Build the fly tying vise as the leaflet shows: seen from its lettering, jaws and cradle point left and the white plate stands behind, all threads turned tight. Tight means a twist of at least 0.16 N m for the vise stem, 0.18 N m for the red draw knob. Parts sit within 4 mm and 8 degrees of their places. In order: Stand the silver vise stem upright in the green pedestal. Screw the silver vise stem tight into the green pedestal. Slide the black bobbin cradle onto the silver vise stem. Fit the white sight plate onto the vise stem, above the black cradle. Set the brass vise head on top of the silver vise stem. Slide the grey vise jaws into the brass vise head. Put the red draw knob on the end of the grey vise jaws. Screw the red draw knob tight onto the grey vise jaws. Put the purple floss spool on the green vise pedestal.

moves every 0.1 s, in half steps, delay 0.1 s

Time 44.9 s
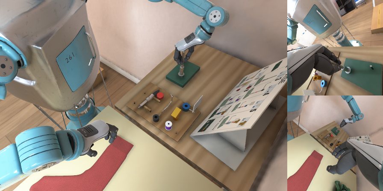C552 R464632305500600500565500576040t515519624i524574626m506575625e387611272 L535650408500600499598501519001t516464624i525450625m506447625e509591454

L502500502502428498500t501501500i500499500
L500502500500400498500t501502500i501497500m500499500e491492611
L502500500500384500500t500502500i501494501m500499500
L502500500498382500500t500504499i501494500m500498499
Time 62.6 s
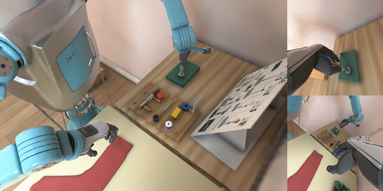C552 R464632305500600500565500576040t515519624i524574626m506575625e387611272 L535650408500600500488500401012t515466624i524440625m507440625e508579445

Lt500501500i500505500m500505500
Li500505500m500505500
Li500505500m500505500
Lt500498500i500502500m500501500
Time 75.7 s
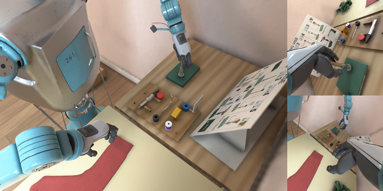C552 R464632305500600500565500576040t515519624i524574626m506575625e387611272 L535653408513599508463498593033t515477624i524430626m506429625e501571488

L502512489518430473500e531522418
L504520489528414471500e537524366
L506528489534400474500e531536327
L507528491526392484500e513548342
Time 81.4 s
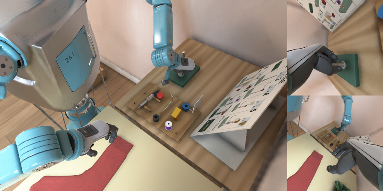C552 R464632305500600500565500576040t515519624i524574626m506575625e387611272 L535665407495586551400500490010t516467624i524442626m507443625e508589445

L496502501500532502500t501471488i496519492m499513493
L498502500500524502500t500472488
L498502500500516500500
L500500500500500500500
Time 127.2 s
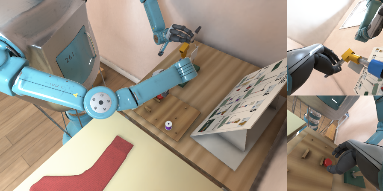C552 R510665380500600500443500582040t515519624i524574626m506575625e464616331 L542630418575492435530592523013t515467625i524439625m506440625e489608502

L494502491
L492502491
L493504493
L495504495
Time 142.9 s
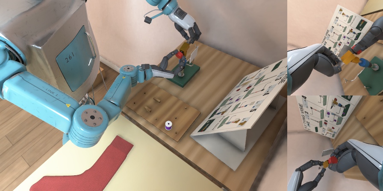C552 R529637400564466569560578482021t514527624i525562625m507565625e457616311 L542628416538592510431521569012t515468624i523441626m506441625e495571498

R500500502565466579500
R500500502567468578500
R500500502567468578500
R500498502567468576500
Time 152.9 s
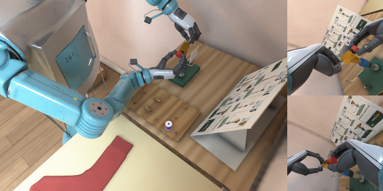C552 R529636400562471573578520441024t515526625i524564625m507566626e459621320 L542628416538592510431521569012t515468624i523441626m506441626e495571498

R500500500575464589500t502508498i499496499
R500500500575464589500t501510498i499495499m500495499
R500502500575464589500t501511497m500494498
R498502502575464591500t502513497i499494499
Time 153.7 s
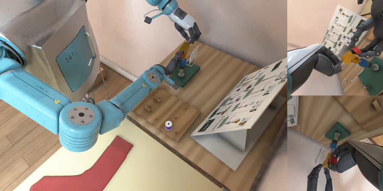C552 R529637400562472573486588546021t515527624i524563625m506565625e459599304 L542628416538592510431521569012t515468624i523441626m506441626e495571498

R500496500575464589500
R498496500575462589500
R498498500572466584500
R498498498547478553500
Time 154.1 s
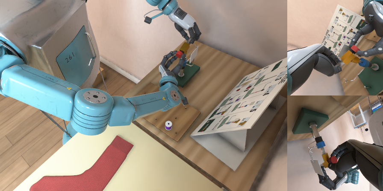C552 R529637400562472573436535568021t515528624i524564625m506566625e464604316 L542628416538592510431521569012t516468624i523441626m506441626e495571498

R498498498519492519500
Rt500511497i498493498m500494498
R500498498t500513497m500493498
Ri498492498
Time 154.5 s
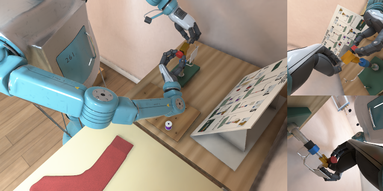C552 R529637400562472573422493563021t516528624i524564625m506565625e464612324 L542628416538592510431521569012t516468624i523441626m506441626e495571498

hold
Rt500507498i499496499m500497499
R500498498497502496500t500500499i500500499m500501500
R500498498490504487500t500499500i500501500
R500498498480508477500t500499500i500502500m500502500
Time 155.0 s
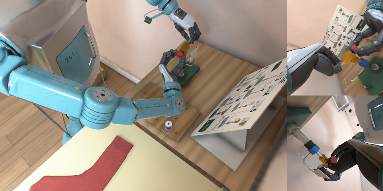C552 R529637400562472573422494563022t516527624i524564625m506565625e464611323 L542628416538592510431521569012t516468624i523441626m506441626e495571498

R500500500465518459500t499498500i500502500m500502500
R500500500445528434500t499497500i500502500m500503500e494434438
R500500500430532418500i500503500m500503500
R500502500423534413500
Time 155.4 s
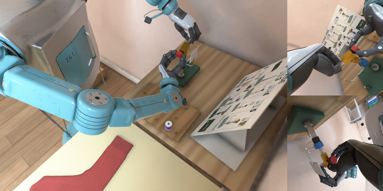C552 R529636400562471573436533569028t516525624i524567625m506568625e464603314 L542628416538592510431521569012t516468624i523441626m506441626e495571498

R500502500423534411500t500499500
R498502500423534411500i500502500
R498502500423536411500i500501500
R502502498425536411500t499500500
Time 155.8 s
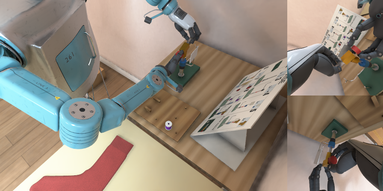C552 R529637401561471574493591542032t516523624i524570626m506570625e459600304 L542628416538592510431521569012t516468624i523441626m506441626e495571498

R503500495425536411500
R502500498425538411500
R502500502427538410500
R500502502427536410500
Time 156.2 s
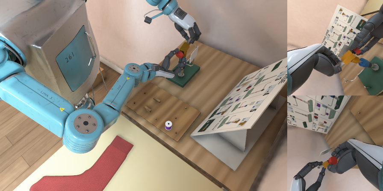C552 R529636400561472574550586491032t515523624i524571626m506570625e456615308 L542628416538592510431521569012t516468624i523441626m506441626e495571498

R500502502427536410500
R498502502427536410500
R498502502442528430500
R498500502472514466500
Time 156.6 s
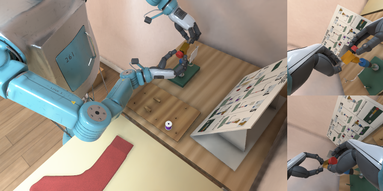C552 R529636400562471573578512438032t515523624i524571626m506570625e457624321 L542628416538592510431521569012t516468624i523441626m506441626e495571498

R500500500492504491500
hold
hold
Rt500503500i500497500m500497500
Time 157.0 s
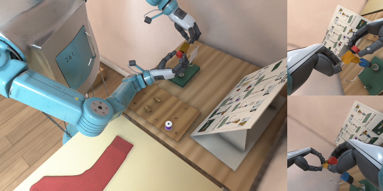C552 R529636400562471573574491433032t515523624i524571626m506570625e457625324 L542628416538592510431521569012t516468624i523441626m506441626e495571498

R500500500502498502500t500505500i500494500m500495500
hold
R500500500502500502500t500504500i500494500m501495500
R500500500503500504500t500499500i500494500m501500500
R500500500505498507500i500494500 Lt502483494m500507497
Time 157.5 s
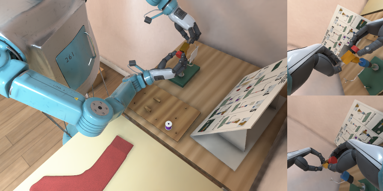C552 R529636400562471573575493434024t515526625i524565626m506566626e457625324 L542628416538592510431521569012t516468624i523441626m506441626e495571498

R500500500510494513500t500505499i499498499m500497499
R500500502520490525500t501512497i499497498m499494498
R502502500542480550500e500482464
R502502500563470575500t502511498i499496499
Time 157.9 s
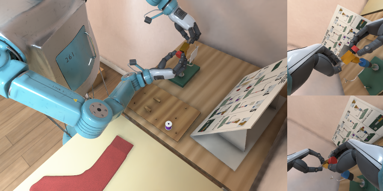C552 R529636400562471573577506437023t514526624i524562625m507566626e457624322 L542628416538592510431521569012t515468624i523441626m507442626e495571498

R502500500573466588500t502511498m500494498
R500500500575464589500t502512497i499494498m500493497
R498500500575464589500t502514496m500492497
R498502502575464591500t502515496i498493498
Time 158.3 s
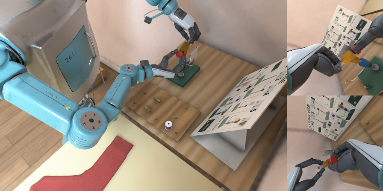C552 R529637400562471573563573475022t515527624i524563625m506566625e456618310 L542628416538592510431521569012t515468624i523441626m507442626e495571498

R498502502575464591500
R498502502575464591500i498493498
R500500500577464589500
R500498500577464589500
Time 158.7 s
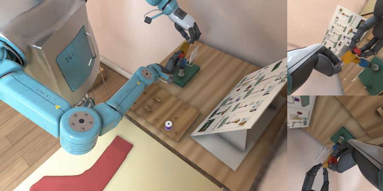C552 R529637400562472573512596527021t515527624i524563625m506565625e458604303 L542628416538592510431521569012t515468624i523441626m507441626e495571498

R500496500575464589500
R500496500575462589500
R500496500577462589500e509580567
R498496500572466584500
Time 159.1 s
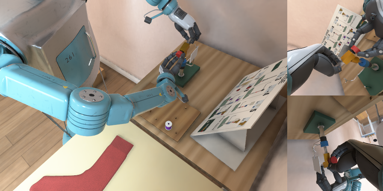C552 R529637400562472573441545567021t515528624i524563625m506566625e464598313 L542628416538592510431521569012t515468624i523441626m507442626e495571498

R498498498547478553500
R498498498520492521500
Rt500514496
R500498498
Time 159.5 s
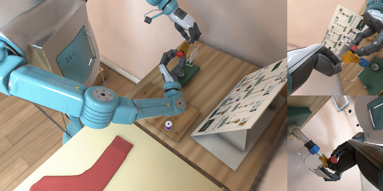C552 R529637401561472574422494562021t516528624i524563625m506565625e464612324 L542628416538592510431521569012t515468624i523441626m507442626e495571498

hold
R500498498499502496500t499507498i499496499m500496499
R500498498497502494500t501500500i500500501m500499500
R500498498490506487500t500499500i500501500m500501500
R500498500482510477500t500498500i500501500m500502500
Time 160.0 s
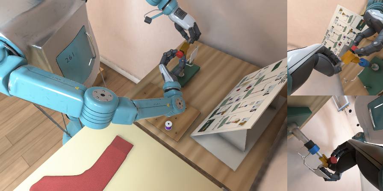C552 R529637401561472574422495563023t516527624i524564626m507566626e464612324 L542628416538592510431521569012t515468624i523441626m507442626e495571498

R500498500465516457500t499498500i500502499m500502500
R500500500443526434500t499497500i500502500m500503500e494434436
R500502500430534418500t499497500i500503500m500503500
R500502498425534413500t500498500
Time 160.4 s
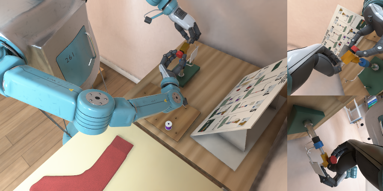C552 R529636401562471573431524568027t517525624i524567626m507568626e464603314 L542628416538592510431521569012t515468624i523441626m507442626e495571498

R500502500423534411500i499503500
R498502500423534411500t499500500
R498502500423536411500
R502500498425536411500
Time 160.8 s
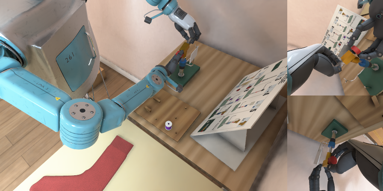C552 R529637401561471574493591542032t516523624i524570626m507570626e459601304 L542628416538592510431521569012t515468624i523441626m507442626e495571498

R504500497425536411500e490572528
R502500500427538410500
R500500500427538410500
R500502500427536410500
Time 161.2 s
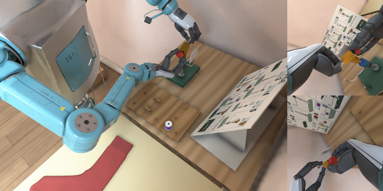C552 R529636400561472574550586491033t515523624i523571626m507570626e456615308 L542628416538592510431521569012t515468624i523441626m507442626e495571498

R500502502425536413500
R500504502427536410500
R498502502442528430500e509518557
R498500502472514464500 Li499510496m499508496
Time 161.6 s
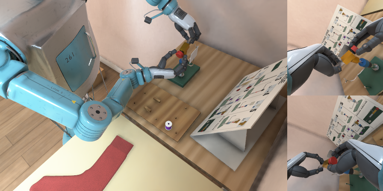C552 R529636400562472573578512438033t515523624i523571626m507570626e458623321 L542628416538592510431521569012t515468624i523441626m507442626e495571498

hold
hold
R500502500
hold
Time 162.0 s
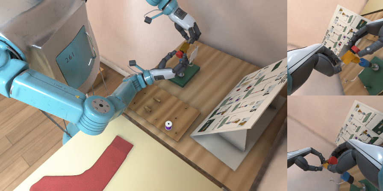C552 R529636400562471573574491434033t515523624i523571626m507570626e459624325 L542628416538592510431521569012t515468624i524442625m506442625e495571498

hold
R502502500
hold
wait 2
R498498500498500500500t500505500i500493500m500494500
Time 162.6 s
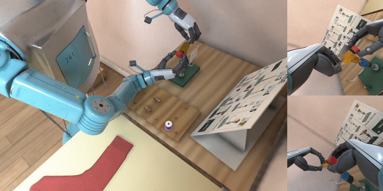C552 R529637400562471573574492434033t515523624i523571626m507570626e459624325 L542628416538592510431521569012t515468624i524442625m506442625e495571498

R498496500498498502500
Rt500505500i500493499m500494499
R500500498500498502500t500499500i500493499m500499499
R500500500503498504500t500501499i500498499m500498499
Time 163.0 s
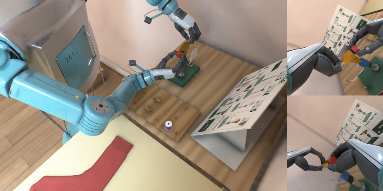C552 R529636400562472574575492434024t515526625i523565626m507566626e459623324 L542628416538592510431521569012t515468624i524442625m506442625e495571498

R500500500505498507500t500507498i500497499m500496499
R498500500512496514500t501514497i499495499m500494498
R498500500520492525500t502515497i499494499m499493498
R500502500542480550500i499494498
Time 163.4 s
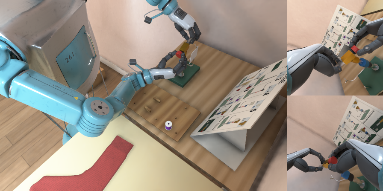C552 R529636400562472574576499435023t514526624i524563625m507565625e458623323 L542628416538592510431521569012t515468624i524442625m506442625e495571498

R502502498563470575500i499493498m499492497
R500500498573466588500e494464438
R498500500575466591500t502515496i499493498m500492497
R498500500575466591500
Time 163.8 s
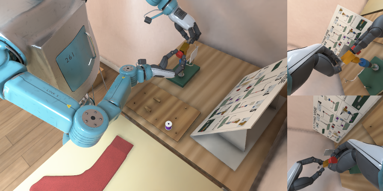C552 R529636400562472574572558461022t515527624i524563625m506565625e457619313 L542628416538592510431521569012t515468624i524442625m506442625e495571498

R498500500575464591500
R498500502573464592500 Lt503482495m500507497
R498500502573464592500
R500498500575466591500
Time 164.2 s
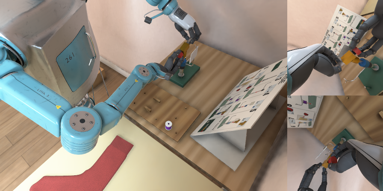C552 R529637401562473574520596519021t516527624i524563626m506565625e457607304 L542628416538592510431521569012t515468624i524442625m506442625e495571498

R500498498577466589500 L500502500
R500496498575466589500
R500496500575464589500e519542558
R500496500575464591500
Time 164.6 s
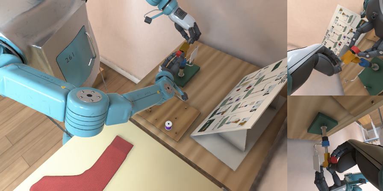C552 R529637401562473573447554565021t516528624i524564626m506565626e463595310 L542628416538592510431521569012t516468624i524441625m507442625e495571498

R498496498572466586500t500513496i498491497m500491496
R498496498547478553500
R498498498519492519500
hold
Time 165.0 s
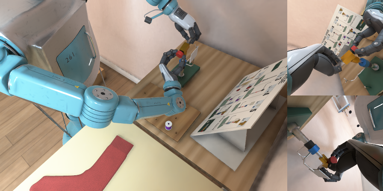C552 R529637401561473574422496562021t516527624i524563625m507565625e465610323 L542628416538592510431521569012t516468624i524441625m507442625e495571498

hold
R500498498497502496500t500507499i499496499m499496499
R500498498494504491500t500501500i500500501m500499500
R500498498485506480500t500499500i500501500m500501500
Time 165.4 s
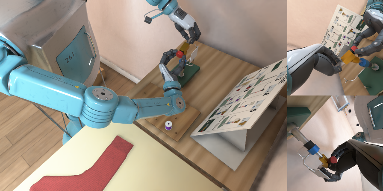C552 R529637401562473574422495563022t516527624i524564626m507565625e464611324 L542628416538592510431521569012t516468624i524441625m507442625e495571498

R500498498475512470500t500498500i500501500m500502500
R500498500455522446500i500502499m500502499
R500500500435530423500t499497500i500502500m500503500e491428433
R500500498425532413500i500502499m500503500
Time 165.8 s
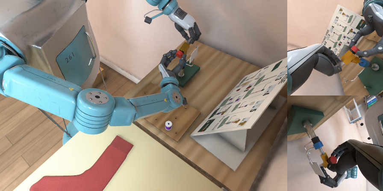C552 R529636401562472573435533568027t517525624i524567626m507567625e464604316 L542628416538592510431521569012t516468624i524441625m507442625e495571498

R500502498423532411500t499499500 Lt504482494
R500502500423534411500
R500504500423534411500
R500502498425534411500i500502500m500501500
